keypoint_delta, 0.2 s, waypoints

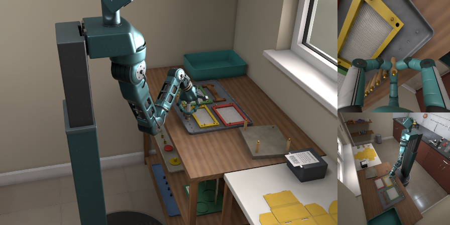R 100 1009 1643, 0 100 0, -90 0 -44, 9, tips 0 -13 136, 11 7 136, -11 6 136. Base. Camera 1056, 0 52 85, 100 0 0

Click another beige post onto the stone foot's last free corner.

R510484497492499498508499506t500504498i494496496m505496496 B500500500
